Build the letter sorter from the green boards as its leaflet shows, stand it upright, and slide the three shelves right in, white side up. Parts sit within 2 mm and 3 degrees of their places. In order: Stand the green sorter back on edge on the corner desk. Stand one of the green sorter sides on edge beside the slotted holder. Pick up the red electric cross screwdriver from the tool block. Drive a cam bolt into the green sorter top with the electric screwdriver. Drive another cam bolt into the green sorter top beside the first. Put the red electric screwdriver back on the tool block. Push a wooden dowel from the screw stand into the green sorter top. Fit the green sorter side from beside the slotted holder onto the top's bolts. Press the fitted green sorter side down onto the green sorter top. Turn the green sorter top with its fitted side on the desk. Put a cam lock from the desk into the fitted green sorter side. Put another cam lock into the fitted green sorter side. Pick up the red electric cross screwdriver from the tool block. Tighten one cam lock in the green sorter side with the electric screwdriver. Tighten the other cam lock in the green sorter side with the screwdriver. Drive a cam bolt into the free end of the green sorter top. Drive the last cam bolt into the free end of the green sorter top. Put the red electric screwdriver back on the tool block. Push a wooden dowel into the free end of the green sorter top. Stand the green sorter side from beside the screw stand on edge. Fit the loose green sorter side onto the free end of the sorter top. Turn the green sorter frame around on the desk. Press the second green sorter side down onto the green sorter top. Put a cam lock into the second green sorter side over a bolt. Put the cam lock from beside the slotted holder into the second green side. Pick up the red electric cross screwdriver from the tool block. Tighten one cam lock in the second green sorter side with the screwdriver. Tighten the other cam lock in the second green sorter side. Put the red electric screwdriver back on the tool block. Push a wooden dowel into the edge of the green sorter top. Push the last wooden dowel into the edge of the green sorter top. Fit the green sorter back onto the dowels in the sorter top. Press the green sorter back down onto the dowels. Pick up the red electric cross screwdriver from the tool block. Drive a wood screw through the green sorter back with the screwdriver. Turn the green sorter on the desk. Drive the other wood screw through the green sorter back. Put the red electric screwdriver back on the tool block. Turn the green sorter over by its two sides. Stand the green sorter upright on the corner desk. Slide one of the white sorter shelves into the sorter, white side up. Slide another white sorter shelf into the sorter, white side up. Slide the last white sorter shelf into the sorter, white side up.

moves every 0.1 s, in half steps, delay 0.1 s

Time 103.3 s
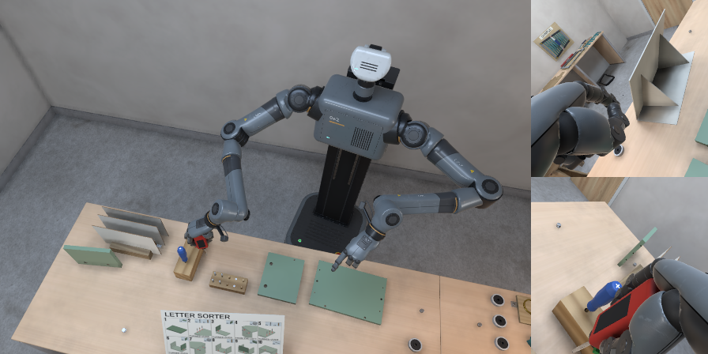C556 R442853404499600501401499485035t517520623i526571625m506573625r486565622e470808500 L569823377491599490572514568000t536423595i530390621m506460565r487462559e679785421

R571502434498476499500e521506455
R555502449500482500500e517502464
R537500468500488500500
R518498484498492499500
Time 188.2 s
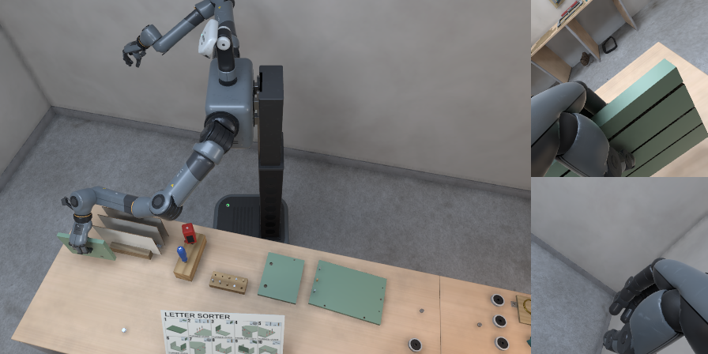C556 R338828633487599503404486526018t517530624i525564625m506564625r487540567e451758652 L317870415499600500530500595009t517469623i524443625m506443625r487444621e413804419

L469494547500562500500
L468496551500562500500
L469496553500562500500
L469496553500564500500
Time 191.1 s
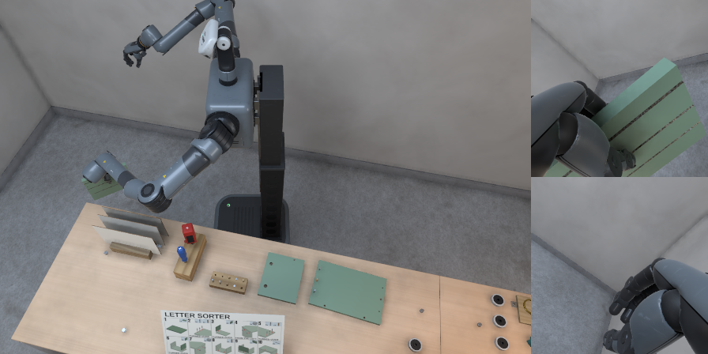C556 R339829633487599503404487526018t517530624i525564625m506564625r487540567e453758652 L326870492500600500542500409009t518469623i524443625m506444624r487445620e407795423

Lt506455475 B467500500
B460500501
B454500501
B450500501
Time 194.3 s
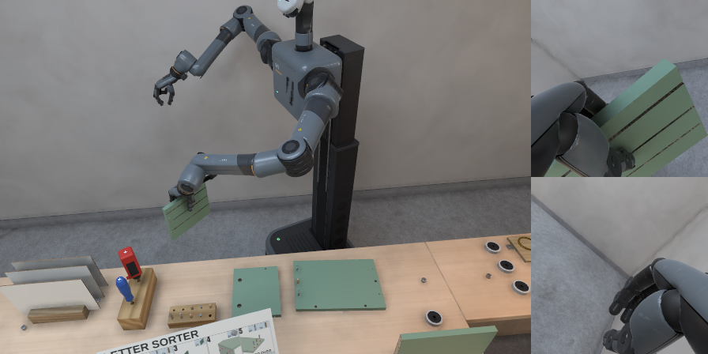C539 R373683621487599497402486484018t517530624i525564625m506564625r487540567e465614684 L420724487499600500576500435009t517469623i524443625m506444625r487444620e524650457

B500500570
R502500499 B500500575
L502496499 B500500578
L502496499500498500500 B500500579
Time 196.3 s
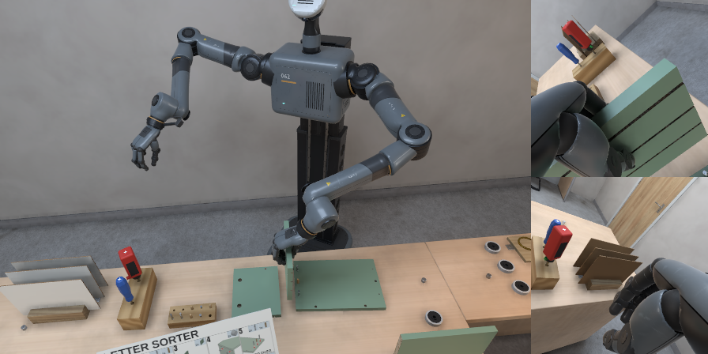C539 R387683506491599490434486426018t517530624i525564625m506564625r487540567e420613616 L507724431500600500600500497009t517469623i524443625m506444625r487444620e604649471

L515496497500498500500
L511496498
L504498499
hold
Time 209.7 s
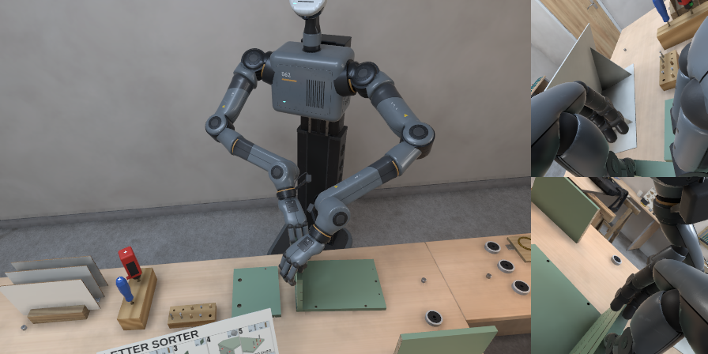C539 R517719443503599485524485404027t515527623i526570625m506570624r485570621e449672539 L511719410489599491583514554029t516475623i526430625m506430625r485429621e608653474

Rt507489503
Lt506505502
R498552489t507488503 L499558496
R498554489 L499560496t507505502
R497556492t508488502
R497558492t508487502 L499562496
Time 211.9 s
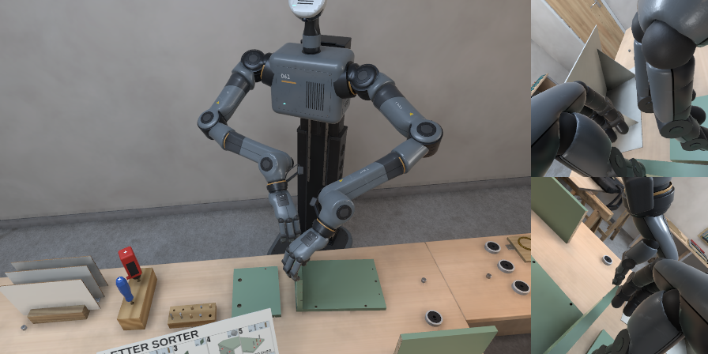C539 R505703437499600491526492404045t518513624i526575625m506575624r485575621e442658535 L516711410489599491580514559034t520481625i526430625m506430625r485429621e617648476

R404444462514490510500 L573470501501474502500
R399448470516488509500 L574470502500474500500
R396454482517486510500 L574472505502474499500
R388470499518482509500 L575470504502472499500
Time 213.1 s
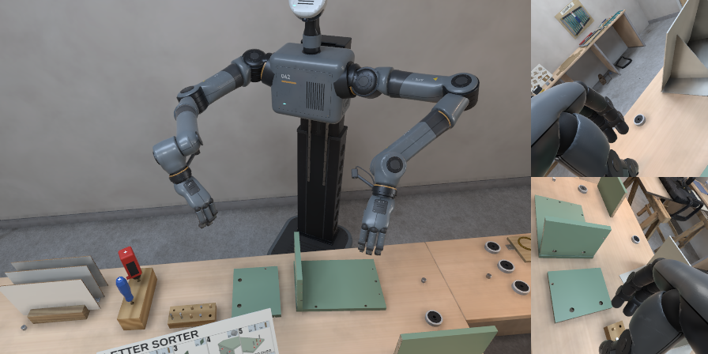C539 R441691449493599509575511435040t517518623i526575625m506575624r485575621e424646549 L565690412494599487531514594030t517477624i526430625m506430625r485429621e643619499

R496566575490478490500e470530574 L547482502502482499500
R501552555493486493500 L534488501502486499500
R502536535497492495500 L523494499500492500500
R501518516498496497500 L512498499
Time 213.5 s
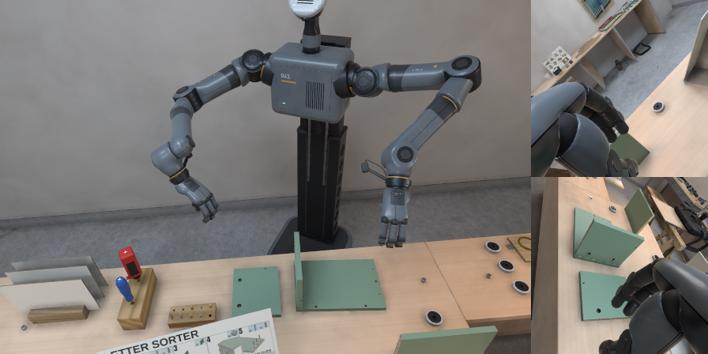C539 R440702463498600502584502446040t517518623i526575625m506575624r485575621e420650561 L574686413496599487521514597030t517477624i526430625m506430625r485429621e644613503

hold
L500500500
hold
B500500501
B500500508
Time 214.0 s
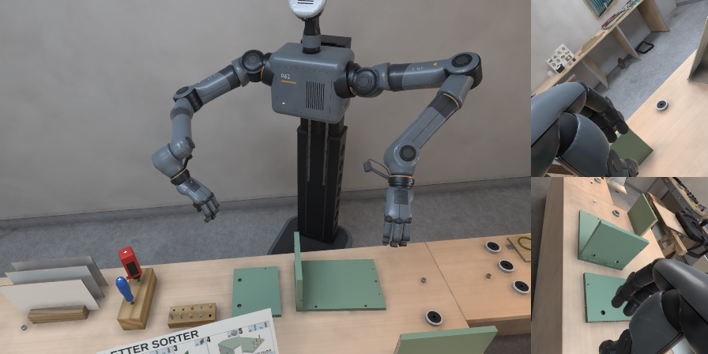C539 R440704465500600501585500447040t517518623i526575625m506575624r485575621e419652563 L576686413496599486519514597030t517477624i526430625m506430625r485429621e644612503

B500500520
L503500501 B500500536
R504500499 B500500550
R506498498 L507502500 B500500560
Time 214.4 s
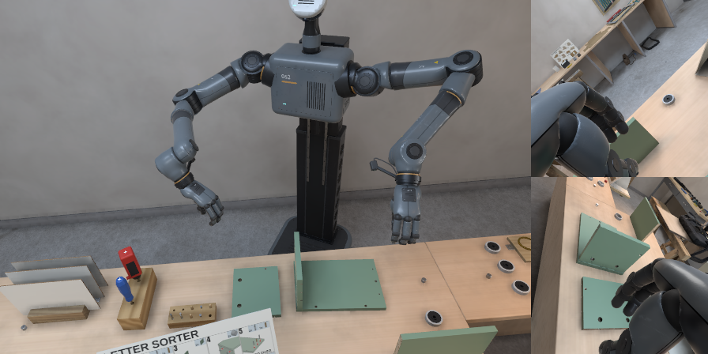C539 R446704459500600501588500452040t517518623i526575625m506575624r485575621e421652556 L584685415497599486514514598030t517477624i526430625m506430625r485429621e648612509

R506498498 B500500567
B500500571
R500500500500498500500 B500500572
B500500571
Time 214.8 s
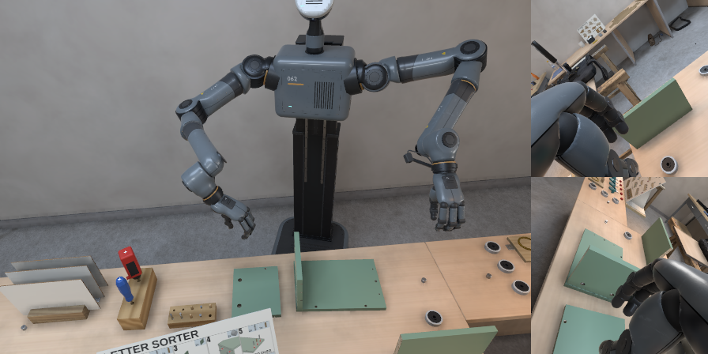C539 R477704440500600501596501473040t517518623i526575625m506575624r485575621e432652526 L622686428500599486492514599030t517477624i526430625m506430625r485429621e663611538

R501500502500500500500 B500500566
B500500558
R497500502 B500500547
B500500534
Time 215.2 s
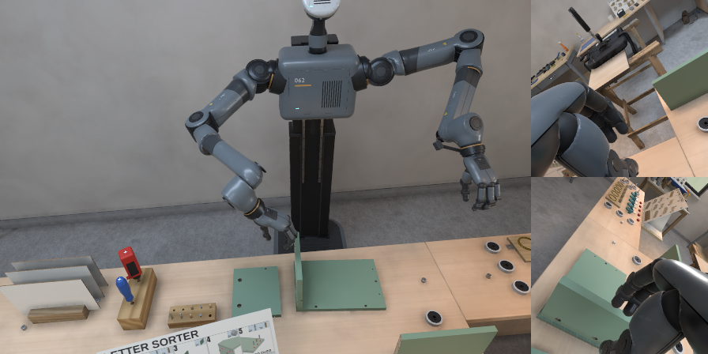C539 R503704431499600501600501491040t517518623i526575625m506575624r485575621e441652510 L648686444502599486475514596030t517477624i526430625m506430625r485429621e668611556

B500500520
R494502499 L494500499
R494502499 L493500497
hold
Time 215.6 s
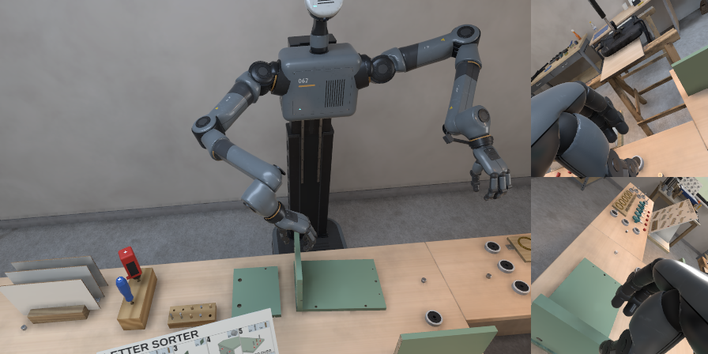C539 R514704429499600501600501498040t517518623i526575625m506575624r485575621e446652503 L657686452503599486468514594030t517477624i526430625m506430625r485429621e670612564

hold
hold
hold
R501510502
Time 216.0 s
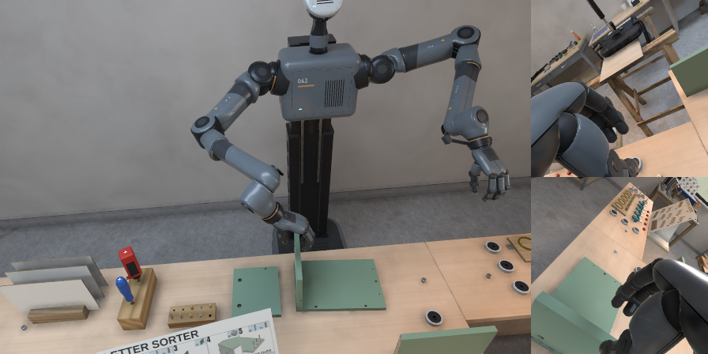C539 R513704429499600501600501498040t517518623i526575625m506575624r485575621e446652503 L656686451503599486468514594030t517477624i526430625m506430625r485429621e670612564

R505524504
R506536505
R508540504499500498500
R508534504
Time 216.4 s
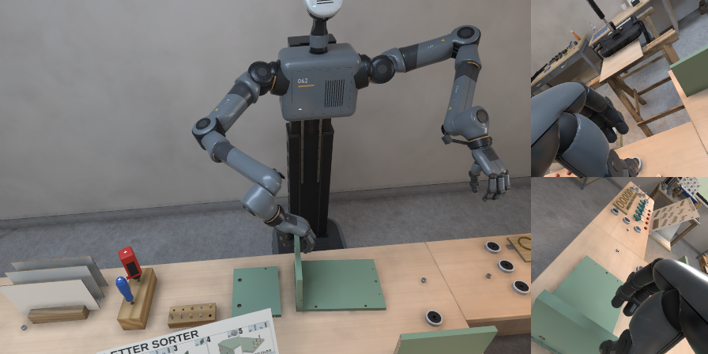C539 R514709429499600501600501498040t517518623i526575625m506575624r485575621e447654503 L656686451503599486468514594030t517477624i526430625m506430625r485429621e670612564

R505524504
hold
R498504501
R500500500
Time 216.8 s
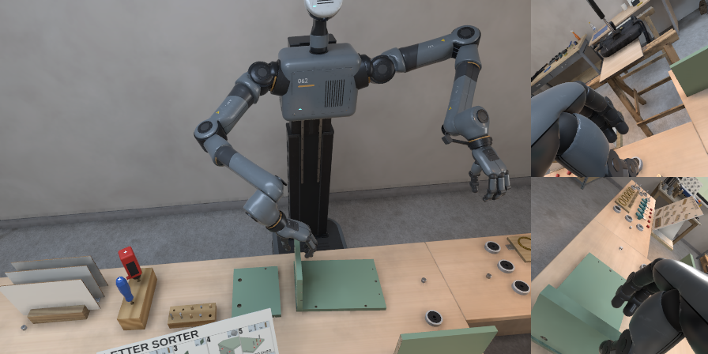C539 R515714430500600500600500498040t517518623i526575625m506575624r485575621e447656504 L656686451503599486468514594030t517477624i526430625m506430625r485429621e670612564

hold
hold
hold
R501518497498498501500t500504500i500495500m500495500r500495500
R499536496
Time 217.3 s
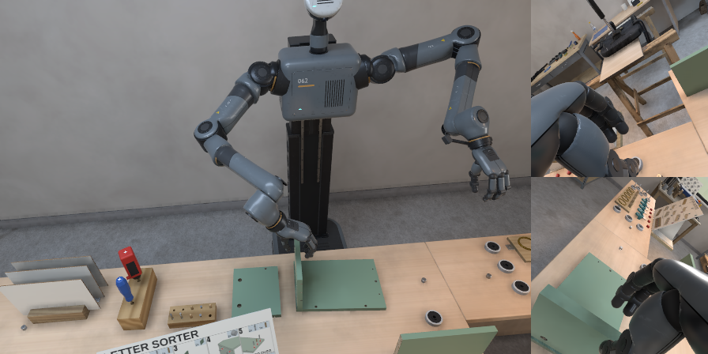C539 R515716430500600500600500498039t517519623i526574625m506574624r485574621e448657504 L656686451503599486468514594030t517477624i526430625m506430625r485429621e670612564

R501550497t500504500
R500558500t500504500i500498500m500499500
R501562502t501513497i499493498m500497499
R501558502t500502500i500499500m500499500
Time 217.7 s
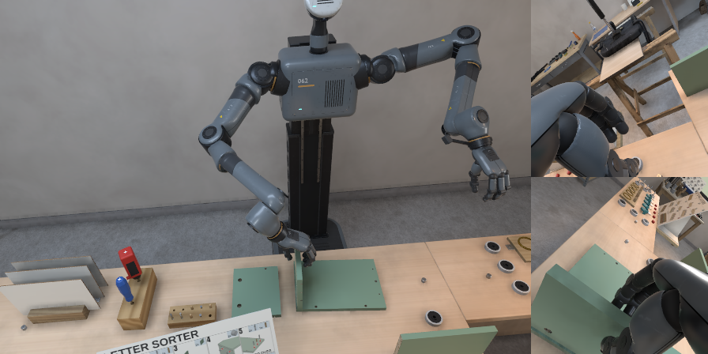C539 R515728429500600500600500499027t517526623i525568624m506570624r485570621e452662504 L656686451503599486468514594030t517477624i526430625m506430625r485429621e670612564

R501548502t500498500i500502500
R498536501i500504501
R498520501t500497501e505502497
hold
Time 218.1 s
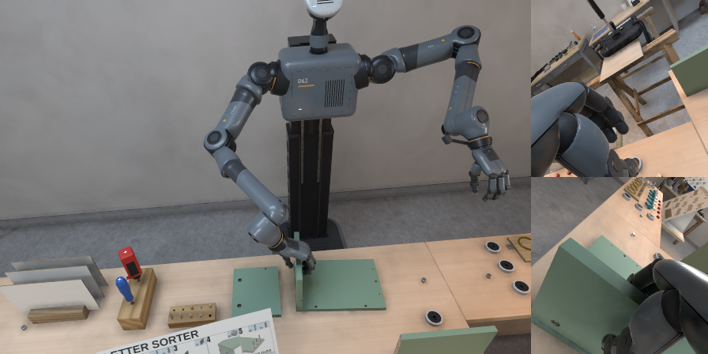C539 R515736429500600500600500499029t517524623i526570624m506570624r485570621e454665504 L656686451503599486468514594030t517477624i526430625m506430625r485429621e670612564

hold
hold
Rt500504500i500498500m500498500r500497500
R500500500t500506500i500495500m500495500r500495500
Rt500506500r500495500
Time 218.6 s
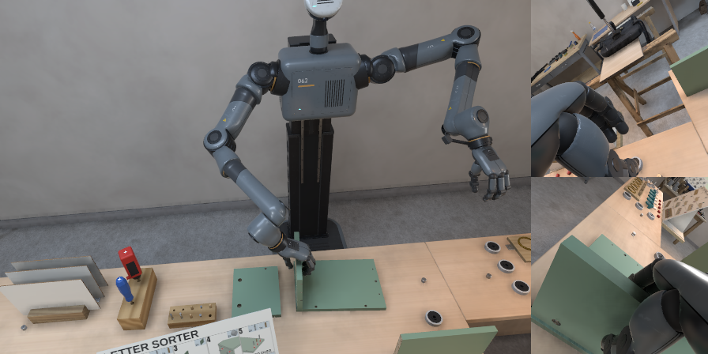C539 R515736429500600499600500499027t517525624i526569625m506568624r485569621e454665504 L656686451503599486468514594030t517477624i526430625m506430625r485429621e670612564

Rt500505500i500495500m500495500r500495500
Rt500505500i500495500m500495500r500495500
Rt500505500i500495500m500495500r500495500
Rt500505500i500495500m500501500r500499500
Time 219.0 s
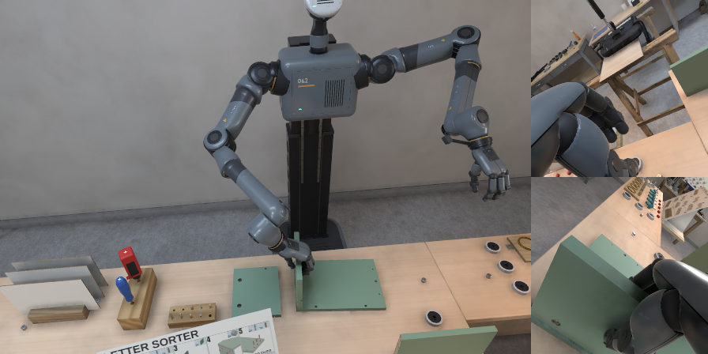C539 R515736429500600499600500499014t517532624i525563625m506562625r486562621e454665504 L656686451503599486468514594030t517477624i526430625m506430625r485429621e670612564

Rt501508498i500495499m500497499r500498499
Rt503527488i499486494m500492496r500495498
Rt506541477i498476489m500486494r501493497
Rt507544472i498473486m500485493r501492497
Rt507544473i498472487m500484493
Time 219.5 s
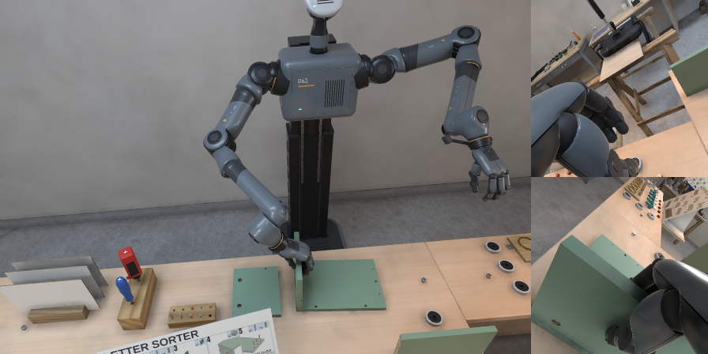C539 R515736429500600499600500499009t516536623i525561625m506562624r486562621e454665504 L656686451503599486468514594030t517477624i526430625m506430625r485429621e670612564

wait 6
R498500501500502500500
R500500507500512500500
R502498513500522500500
R502498521500530500500
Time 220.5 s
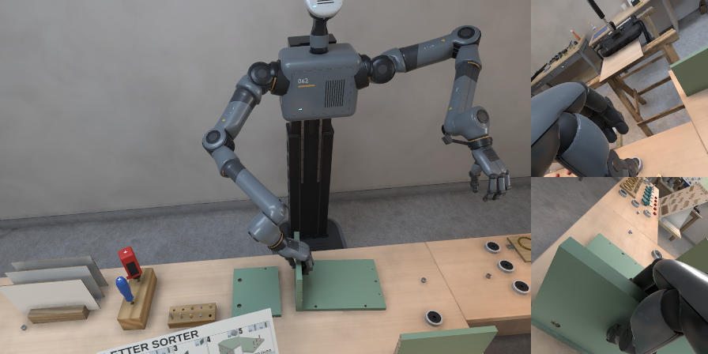C539 R515736430500600500600500490009t515535623i525560624m506562624r486563621e451665506 L656686451503599486468514594030t517477624i526430625m506430625r485429621e670612564

R503498525500536500500t510544473i498474487
R506498527500538500500
R508498529500538500500
R511498534500536500500
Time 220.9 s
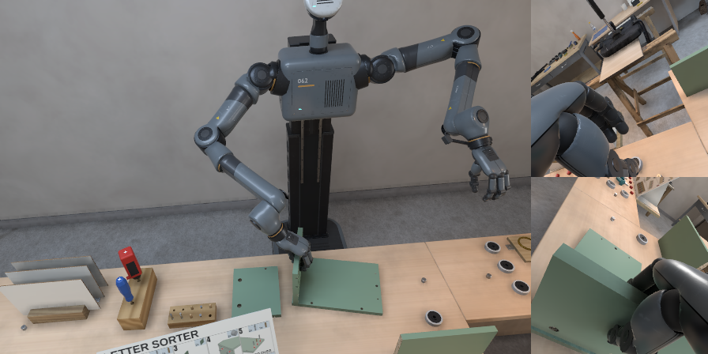C539 R516737436499600500593500464009t514535623i525559624m506562625r486564621e443665513 L656686451503599486468514594030t517477624i526430625m506430625r485429621e670612564

R515498540500536500500
R519498545500538500500t511545472i498476488e479512536
R520498544502538499500
R524498542502538499500
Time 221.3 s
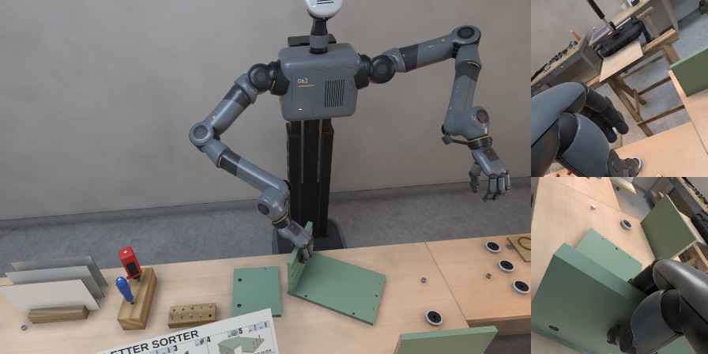C539 R520737445499600500581501441009t515535623i525559624m506562625r486564621e438668521 L656686451503599486468514594030t517477624i526430625m506430625r485429621e670612564

R526496538500538500500
R528496537500538500500
R530496533500538500500
R531496532500538500500t512545472
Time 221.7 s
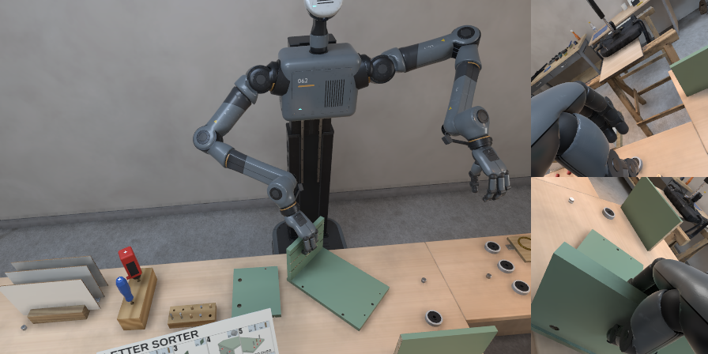C539 R525737453499600500564501423009t515535623i525559624m506562625r486564621e440675527 L656686451503599486468514594030t517477624i526430625m506430625r485429621e670612564

R533496531500538500500
R535496530498538501500
R535496527498536501500
R539496525500536500500
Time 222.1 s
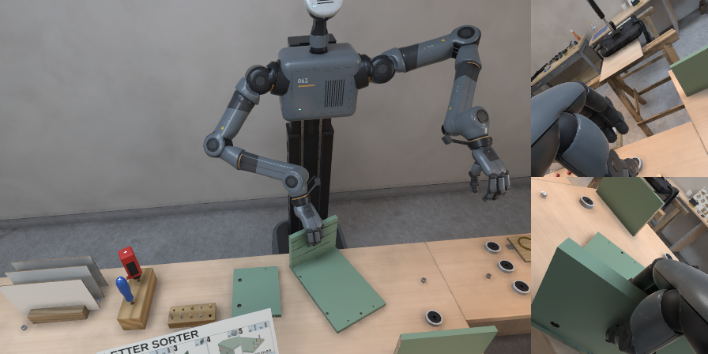C539 R532737460499600500540500408009t517535623i525560624m506561624r486562621e447686534 L656686451503599486468514594030t517477624i526430625m506430625r485429621e670612564

R540496523500536500500i498474487
R541494521500536500500e554532502
R541496518500536500500e558528497
R542496515500536500500
